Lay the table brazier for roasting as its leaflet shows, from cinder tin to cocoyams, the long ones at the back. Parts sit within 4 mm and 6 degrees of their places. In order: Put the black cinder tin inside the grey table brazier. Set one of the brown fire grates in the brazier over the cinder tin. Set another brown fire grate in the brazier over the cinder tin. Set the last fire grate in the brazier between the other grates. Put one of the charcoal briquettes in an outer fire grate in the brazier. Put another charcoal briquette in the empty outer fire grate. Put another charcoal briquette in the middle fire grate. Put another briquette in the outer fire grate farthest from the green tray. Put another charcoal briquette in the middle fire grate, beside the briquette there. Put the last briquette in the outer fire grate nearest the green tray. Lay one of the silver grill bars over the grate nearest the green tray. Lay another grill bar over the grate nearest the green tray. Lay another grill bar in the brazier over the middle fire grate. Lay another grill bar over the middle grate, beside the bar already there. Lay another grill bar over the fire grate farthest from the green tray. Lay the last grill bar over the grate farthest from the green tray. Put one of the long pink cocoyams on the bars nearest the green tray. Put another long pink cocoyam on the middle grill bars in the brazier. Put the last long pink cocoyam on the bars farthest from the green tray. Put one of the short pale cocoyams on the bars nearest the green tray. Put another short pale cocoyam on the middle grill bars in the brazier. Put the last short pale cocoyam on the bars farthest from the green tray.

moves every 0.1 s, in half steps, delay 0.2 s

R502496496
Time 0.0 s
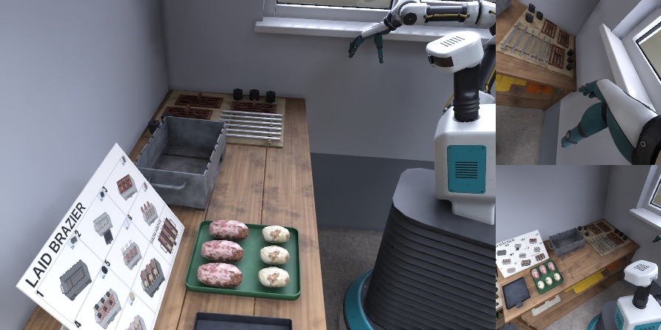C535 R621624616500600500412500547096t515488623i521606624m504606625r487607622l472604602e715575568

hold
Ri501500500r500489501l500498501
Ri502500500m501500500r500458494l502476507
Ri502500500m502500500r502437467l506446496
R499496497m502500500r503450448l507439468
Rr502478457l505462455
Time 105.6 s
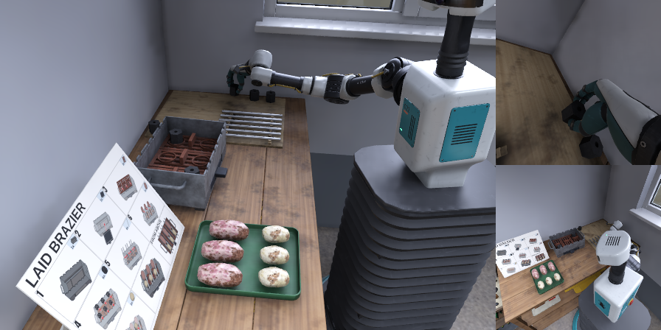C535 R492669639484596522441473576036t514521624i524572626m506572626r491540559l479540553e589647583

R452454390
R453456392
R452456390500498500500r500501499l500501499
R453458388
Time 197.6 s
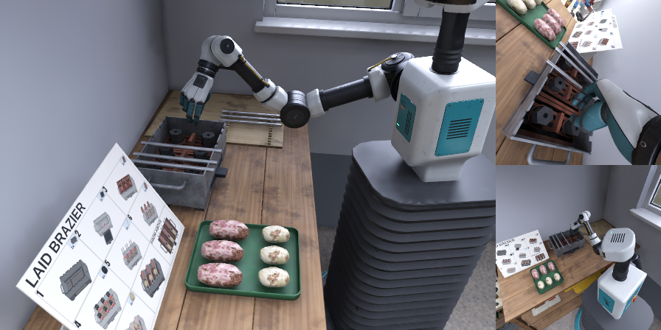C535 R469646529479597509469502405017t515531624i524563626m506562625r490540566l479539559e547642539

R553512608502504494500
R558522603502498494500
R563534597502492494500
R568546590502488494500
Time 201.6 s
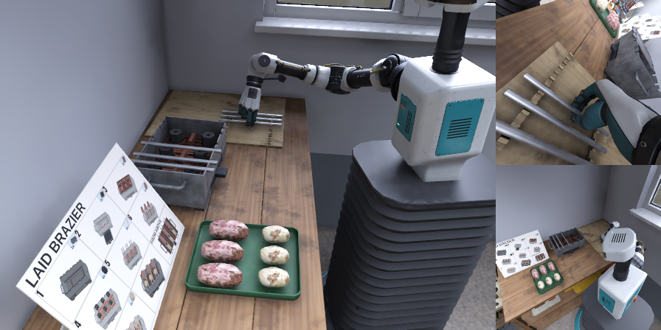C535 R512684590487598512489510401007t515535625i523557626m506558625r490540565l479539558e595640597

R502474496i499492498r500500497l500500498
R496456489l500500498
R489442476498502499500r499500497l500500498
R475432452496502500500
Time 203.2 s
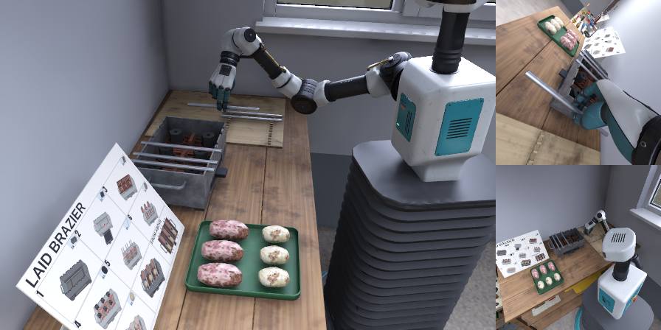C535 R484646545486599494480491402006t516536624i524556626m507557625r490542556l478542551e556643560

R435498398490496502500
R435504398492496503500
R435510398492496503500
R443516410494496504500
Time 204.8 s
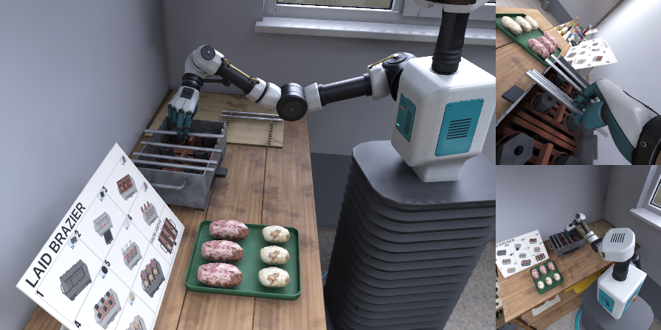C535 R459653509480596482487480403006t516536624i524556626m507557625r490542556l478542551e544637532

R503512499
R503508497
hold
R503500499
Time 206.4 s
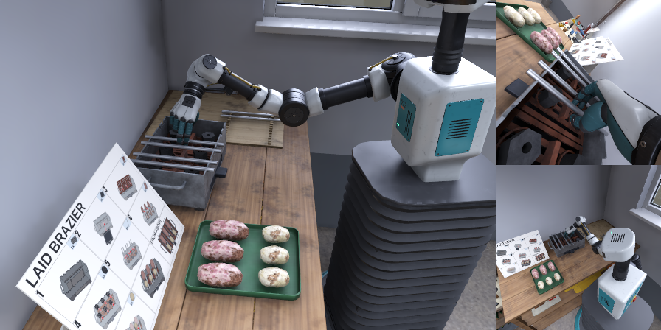C535 R459658509478596483487480403018t515531624i524563626m507563625r490542560l478540555e545638532

R504468500r500500502l500500502
R509454508r500500502
R516448522l501500501
R531452550503500499500r500499501l501500501
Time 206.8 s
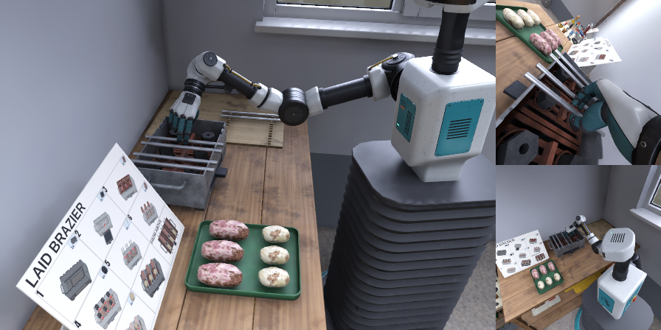C535 R460654509478596483487480403017t516531624i524563626m507563625r490542564l478539558e544637532

R546462579505498498500r500499501
R558474597506498496500
R562480603506498496500r500499501
R560488602508500497500
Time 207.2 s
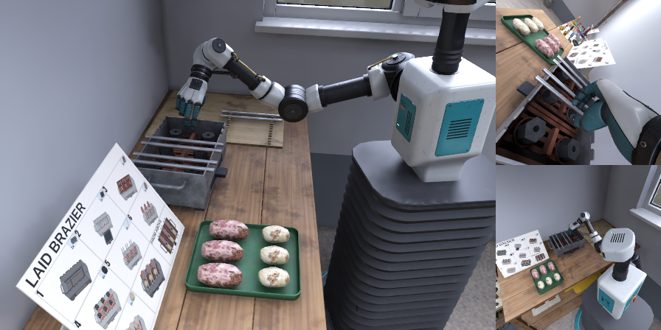C535 R468646525479597485488483402017t516531624i524563626m507562625r490541565l479539559e547639542

R560496602508500497500
R563508601509500495500
R562520599509498495500
R561534596511500496500
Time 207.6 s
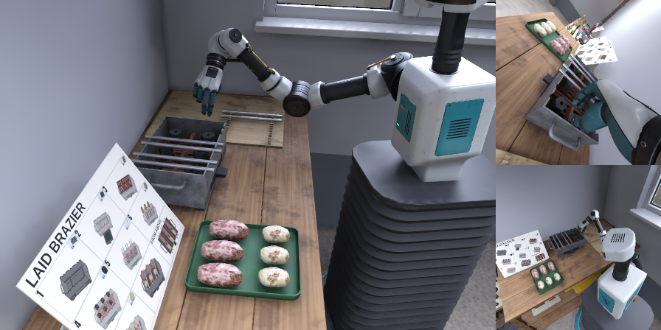C535 R478646542481598490487487402017t516531624i524563626m507562625r490540566l479539559e554642559

R559540595508500497500
R560544593508500497500
R558544593506498496500
R558544593505498498500
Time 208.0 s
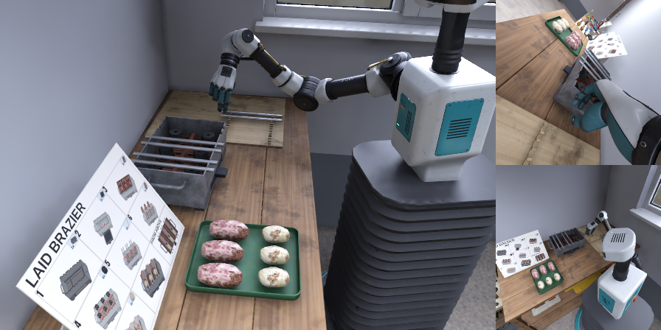C535 R491655563484599496487494401017t516531624i524563626m507562625r490540566l479539559e566644575

R558546593505500498500
R560546593505500498500
R560546593505498498500
R558548593
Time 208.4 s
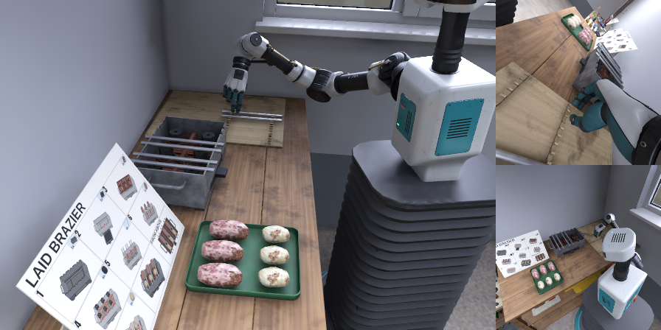C535 R500664579485599499488497401017t516531624i524563626m507562625r490540566l479539559e581641589

R554548587503500499500
R544544569503500499500
R532536547
R518522523503500499500
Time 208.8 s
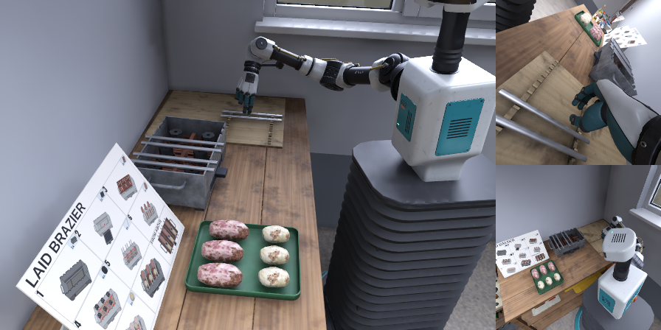C535 R510673596486599500489499401017t516531624i524563626m507562625r490540566l479539559e592635598

R509508508
hold
hold
R503512497t499497500i500502500m500503500
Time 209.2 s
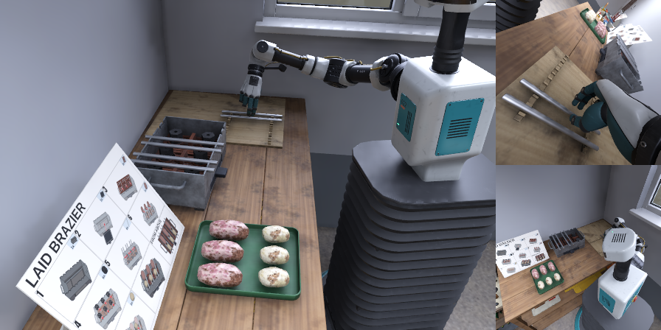C535 R512677599486599501489500401017t516531624i524563626m507562625r490540566l479539559e593634599

R505528498502498501500
R503536497
R503528499
R503516497
hold
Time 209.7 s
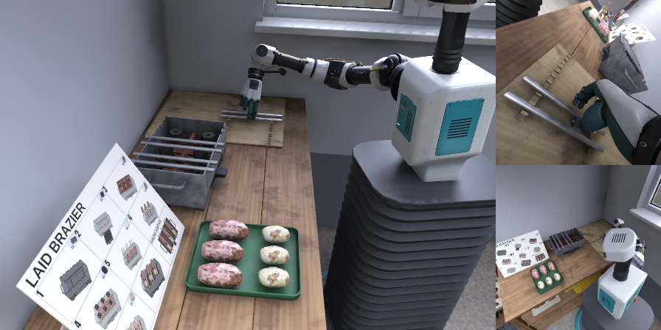C535 R513683599486599502490500401022t515528624i524565626m507565625r490540566l479539559e593637597

hold
hold
hold
Rt500506500i500494500m500495500
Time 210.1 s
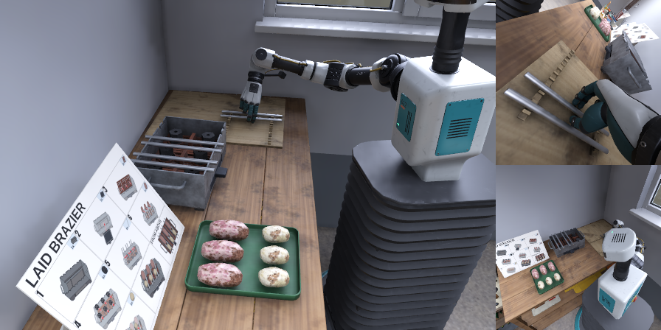C535 R513684599486599502490501401022t515528624i524565626m507565625r490540566l479539559e594637597

hold
Rt500506500i500493500m500495500
Rt500505500i500493500m500495500
Rt500505500i500493500m500495500
Rt500500499i499498499m500494500
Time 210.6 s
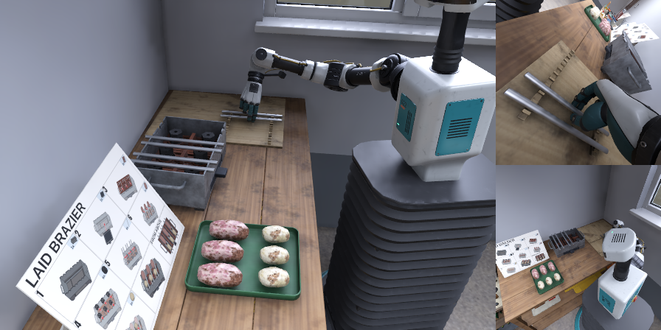C535 R513684599486599502489501401010t515534625i524558626m507559626r490540566l479539559e594637597

Rt501505498i499496498m500498499
Rt501511497i498494498m499497498r500500498l500500499
Rt502516495i499492498m499496497r500500497l500500497
Ri498492497r500500497
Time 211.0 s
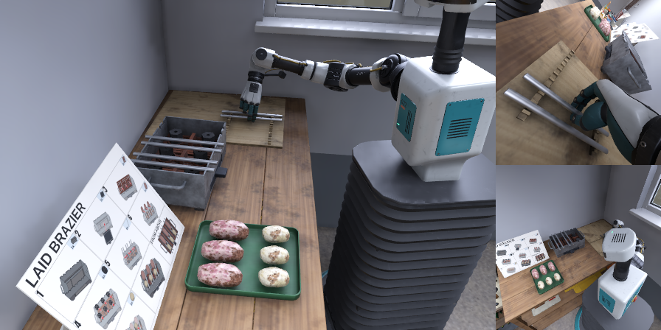C535 R513684599486599502489501401008t515533625i524556626m507557626r490540566l479539559e594637597

R503488499m500495497r500500497l501501497
R501476498r500500497
R493458491500502500500r500500497l501501498
R478446475500504500500
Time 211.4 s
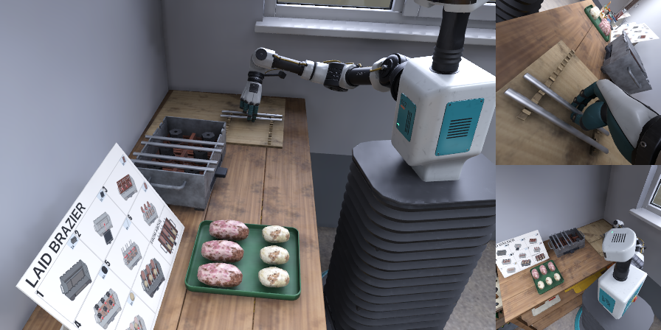C535 R513683599486599502489501401007t515535624i524556626m506557625r490540562l479540556e594637598

R458440456502506501500t501513496r500501497l500500498
R439440434502508501500
R425442422503510499500r500501498l500500498
R418444417503510499500
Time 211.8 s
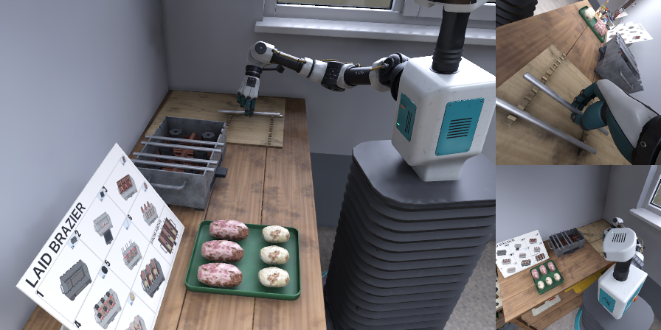C535 R506673593486599503486501401007t514535624i524556626m507558625r490541558l479541553e587639594

R418446418503510499500t502514496r499501498l500501499
R419446419502510501500
R419444419502508501500
R421442420504508502500
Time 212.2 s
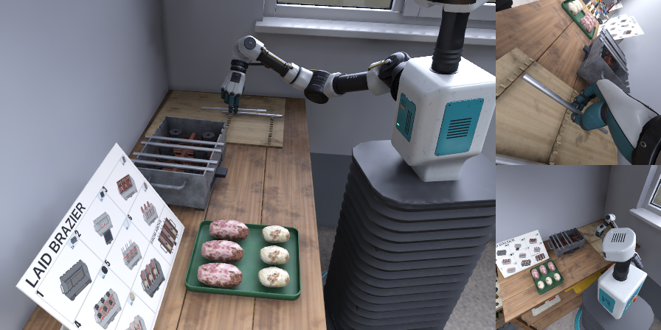C535 R491665580488599505480502402007t514535624i524556626m507558625r490542557l478541552e568642578

R424440419504506500500
R427436418506506501500
R435436413506500501500
R447442405506494501500
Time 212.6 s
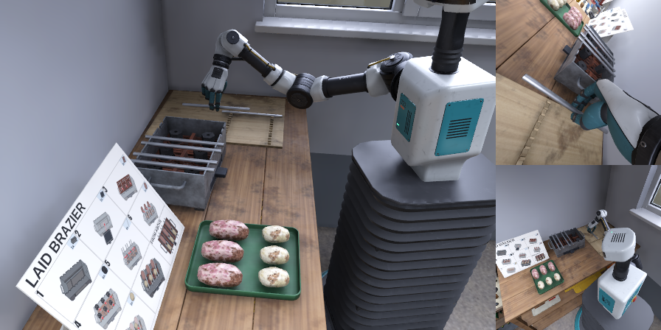C535 R476655565488599507475504403007t514535625i524556626m507558625r490542556l478542551e551635559

R461458394507488499500
R471480385507486499500
R482504396506486501500
R489522421504490502500
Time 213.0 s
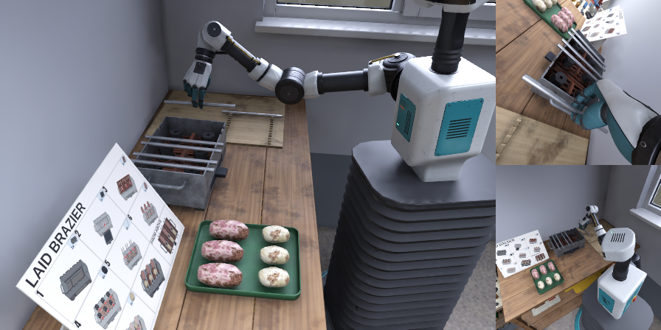C535 R465646547489599511480508402007t514535625i524556626m507558625r490542556l478542551e542624543

R496526455502494501500
R501516478
hold
hold
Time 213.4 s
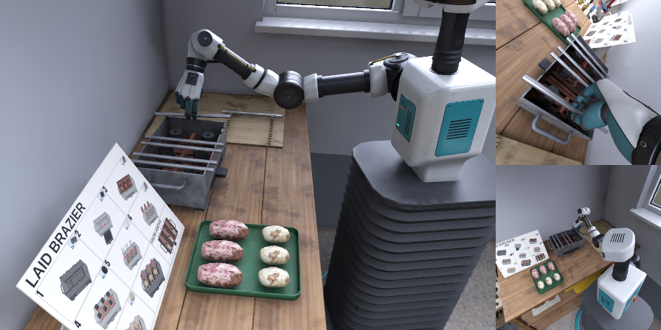C535 R463650533488599512486511402007t514535625i524556626m507558625r490542556l478542551e541626535

hold
hold
R503502497501504503500
R505508498500506504500
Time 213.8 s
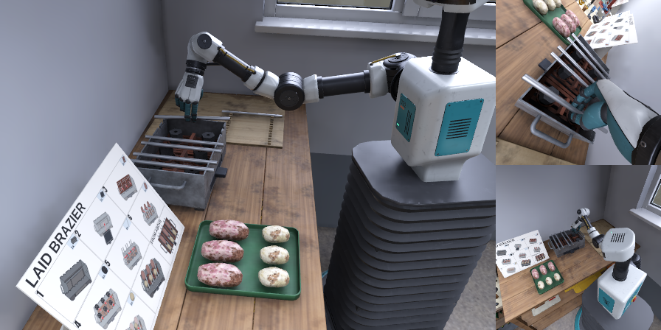C535 R463650533488599512486510402007t514535625i524556626m507558625r490542556l478542551e541626535

R506512496501508507500
R505510498501506507500
R506514496500504504500t502514495i499493498r500501500l500500499
R505516498
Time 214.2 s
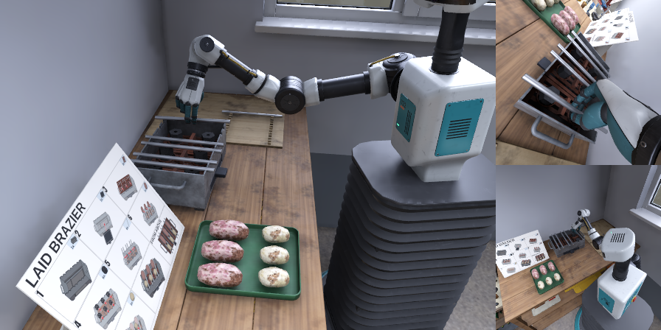C535 R463652533485598513482510402007t514535625i524556626m507558625r490542556l478542551e543632536

R503516497
R503514499
R503508497
hold
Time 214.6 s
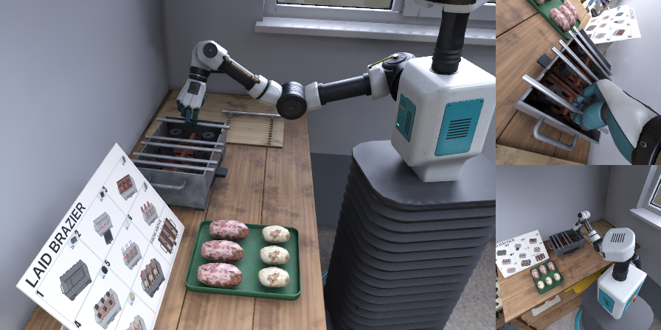C535 R463657533484598513481510402007t515536624i524556626m507558625r490543556l478542551e544635536

R503496497
hold
R503496499
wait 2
Rt501507498i499496499m500497499
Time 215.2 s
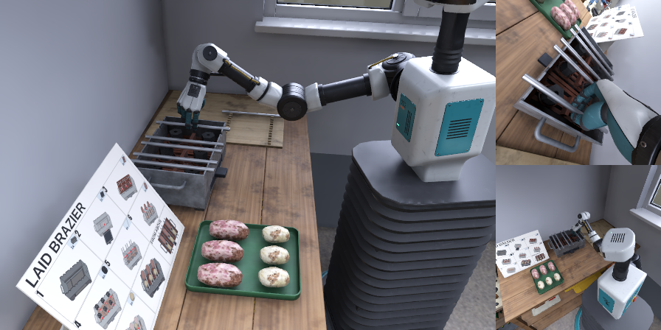C535 R463657533484598513481510402006t515536624i524556626m507558625r490543556l478541551e544635536

Rt500499500i500499500m500499500
Rt500498500i500502500m500502500
Rt500496500i500504500m500504500
Rt500496500i500509500m500506500r500499502l500499501
R503498497i499506499m500503500r500499504l501498505
Rt501499500i499503499l501499504
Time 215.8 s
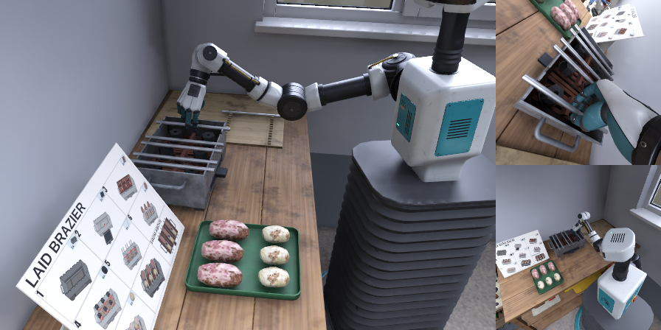C535 R463657533484598513481510402015t514531625i525561626m507562625r490542557l478541551e544635536

Rt501501500r500499506l501498504
R503488499i500499500r500499505l500499504
R503476499r500499505
R505460504500502500500r500500502l500501503
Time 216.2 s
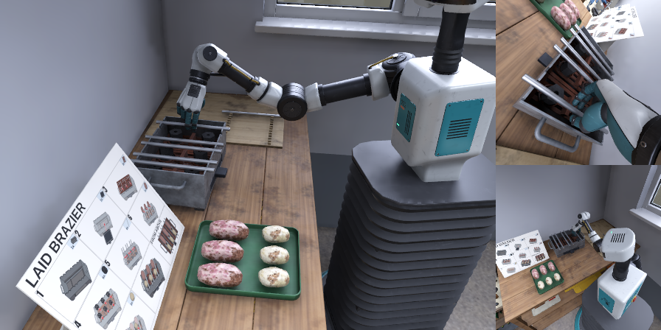C535 R463658533484598513481510402018t515530625i524563625m507563625r490541562l479539556e544635536

R506448516r500500501l501500502
R512448542498504499500r500500501l501500501
R520458574496506498500
R530480598494508498500
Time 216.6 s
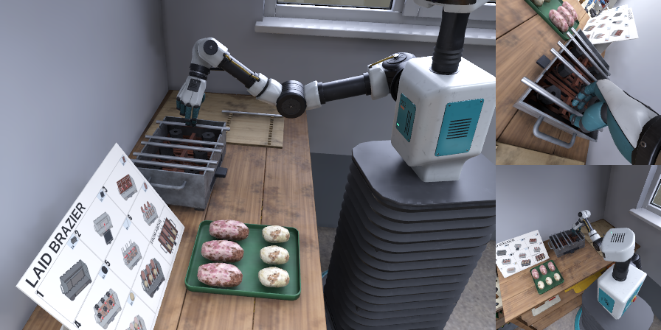C535 R464649536485598513479510403017t515531625i524563625m507563625r490540566l479539559e543631538

R536502607494506499500
R547524603494504499500
R554536596494500499500
R562544588494496498500
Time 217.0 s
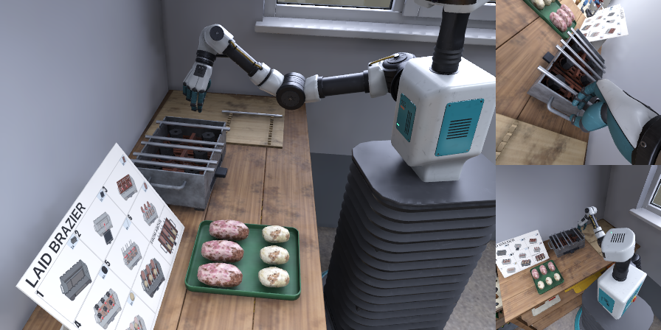C535 R469648553486598510476507403017t515531625i524563625m507563625r490540566l479539559e547633553

R567542586496494498500
R572542586496494498500
R574538586497494501500
R574536585497494501500
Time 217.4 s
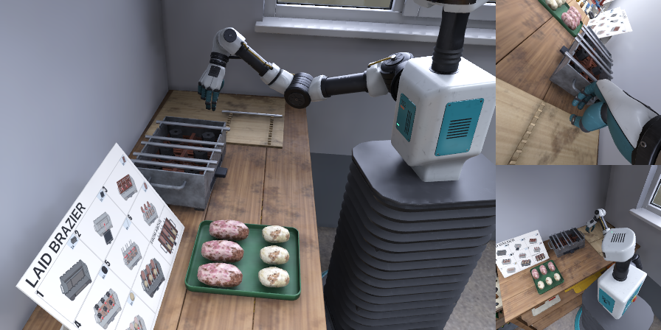C535 R480657570487599507478504403017t515531625i524563625m507563625r490540566l479539559e559639570

R577534584498492499500
R577534584496492498500
R577534584496492498500
R575534583498494499500
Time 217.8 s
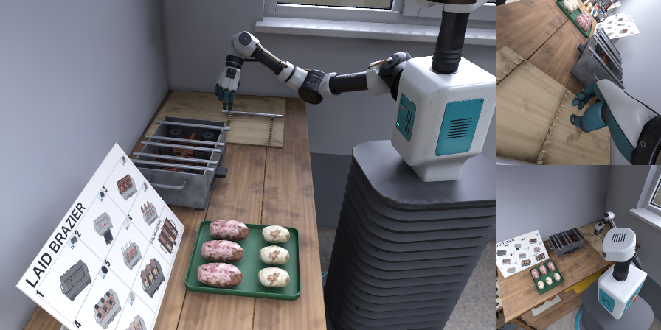C535 R494665587486599505483502402017t515531625i524563625m507563625r490540566l479539559e574640585

R575536583498494499500
R567534573498494499500
R552532555
R532524531500496500500
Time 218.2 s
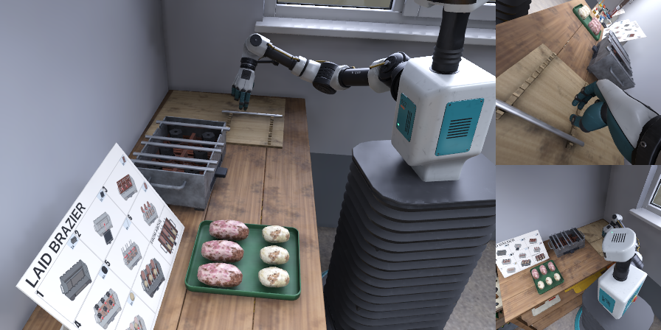C535 R508672603487599502487500401017t515531625i524563625m507563625r490540566l479539559e587635596

R517512512
R508502501
hold
hold
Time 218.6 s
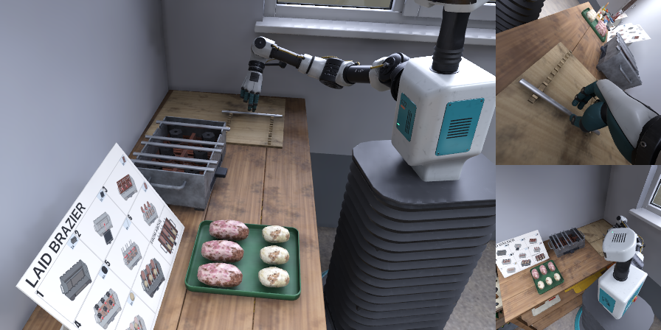C535 R513676609487599501489500401017t515531625i524563625m507563625r490540566l479539559e590634597

hold
R503512497t500497500i500503500m500502500
R502528494499500502500
R502536494
R503528497
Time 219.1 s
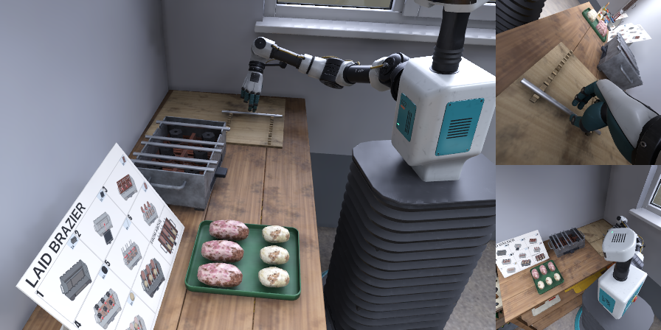C535 R514678609487599501489500401020t515530625i524564625m507564625r490540566l479539559e590635597

R503514499
hold
R503496497
hold
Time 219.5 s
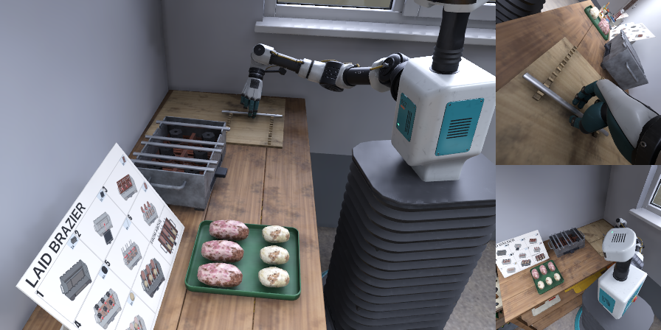C535 R514684609486599501489500401022t515528625i524565625m507565625r490540566l479539559e590637596

hold
Rt500506500i500495500m499495500
hold
Rt500506500i500494500m500495500
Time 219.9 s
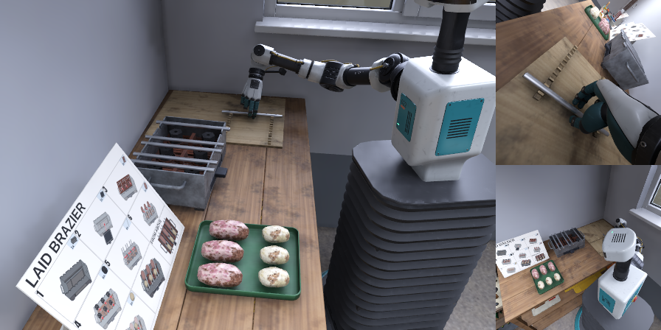C535 R514684609486599501489500401022t515528625i524565625m507565625r490540566l479539559e590636596

Rt500505500i500494500m500495500
Rt500501500i500494500m500495500
Ri500494500m500495500
Rt500505498i499498499m500499499
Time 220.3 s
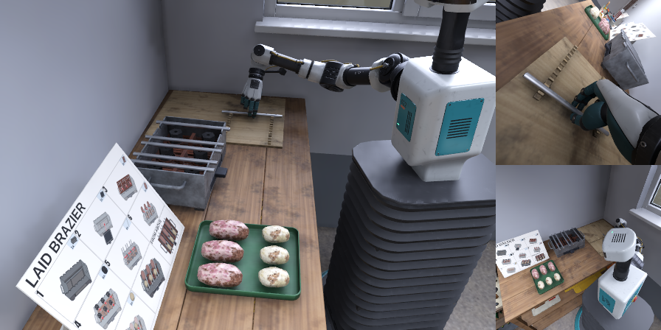C535 R514684609486599501489500401009t515534625i524558626m506558626r490540566l479539559e590636596

Rt501512496i499497498m500498498r500500498l500501498
Rt502517494i499496497m500496497r500500497l501500497
Rt502515495i499494497m500494497r500500497l501500497
R503488497t501514496r500500497l501500497
